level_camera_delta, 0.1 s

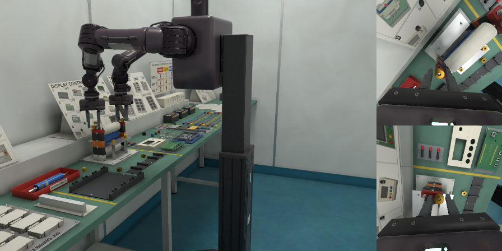R -338 344 1659, 1 100 0, 99 -1 -17, 32. L -441 343 1509, 0 100 0, 97 -1 26, 32. Base. Camera 525, 0 22 97, 100 1 0

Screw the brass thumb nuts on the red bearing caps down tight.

R499500500500444501500 L500501500500444500500 B500500500
